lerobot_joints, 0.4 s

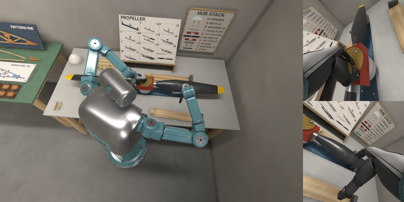R joints 77 69 -39 126 79 -89 35, 451 -288 293, 0 0 -100, 97 26 0, 96, tips 15 -22 118, 21 115 118, 4 117 120. L joints 128 31 -123 132 56 -53 88, 426 69 168, 0 1 -100, -89 46 0, 1, tips 17 -34 106, 19 -58 108, 7 -44 64. Torso joints 275. Base. Camera -155 -367 1199, 42 23 -88, 55 -83 4
{"right_j1.pos": 76.6, "right_j2.pos": 69.4, "right_j3.pos": -38.7, "right_j4.pos": 126.1, "right_j5.pos": 79.1, "right_j6.pos": -89.3, "right_j7.pos": 35.4, "right_grip.pos": 100, "right_thumb_x.pos": 14.8, "right_thumb_y.pos": -22.4, "right_thumb_z.pos": 117.9, "right_index_x.pos": 21.0, "right_index_y.pos": 115.5, "right_index_z.pos": 118.4, "right_middle_x.pos": 4.1, "right_middle_y.pos": 116.7, "right_middle_z.pos": 119.6, "left_j1.pos": 128.1, "left_j2.pos": 31.2, "left_j3.pos": -122.9, "left_j4.pos": 132.3, "left_j5.pos": 55.7, "left_j6.pos": -52.9, "left_j7.pos": 88.3, "left_grip.pos": 1, "left_thumb_x.pos": 17.2, "left_thumb_y.pos": -34.4, "left_thumb_z.pos": 105.9, "left_index_x.pos": 19.2, "left_index_y.pos": -57.9, "left_index_z.pos": 107.7, "left_middle_x.pos": 6.6, "left_middle_y.pos": -43.6, "left_middle_z.pos": 64.2, "t1.pos": 275.1, "forward.pos": 0.0, "left.pos": 0.0, "turn_left.pos": 0.0}

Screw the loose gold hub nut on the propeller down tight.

{"right_j1.pos": 76.6, "right_j2.pos": 69.4, "right_j3.pos": -38.7, "right_j4.pos": 126.2, "right_j5.pos": 79.0, "right_j6.pos": -89.3, "right_j7.pos": 35.5, "right_grip.pos": 100, "right_thumb_x.pos": 14.9, "right_thumb_y.pos": -22.6, "right_thumb_z.pos": 117.8, "right_index_x.pos": 21.1, "right_index_y.pos": 115.4, "right_index_z.pos": 118.5, "right_middle_x.pos": 4.0, "right_middle_y.pos": 116.6, "right_middle_z.pos": 119.7, "left_j1.pos": 133.9, "left_j2.pos": 33.1, "left_j3.pos": -132.7, "left_j4.pos": 126.2, "left_j5.pos": 72.1, "left_j6.pos": -25.4, "left_j7.pos": 47.2, "left_grip.pos": 0, "left_thumb_x.pos": 18.5, "left_thumb_y.pos": -43.3, "left_thumb_z.pos": 101.7, "left_index_x.pos": 20.3, "left_index_y.pos": -49.5, "left_index_z.pos": 102.9, "left_middle_x.pos": 6.6, "left_middle_y.pos": -44.6, "left_middle_z.pos": 62.9, "t1.pos": 275.5, "forward.pos": -0.2, "left.pos": 0.0, "turn_left.pos": 0.0}
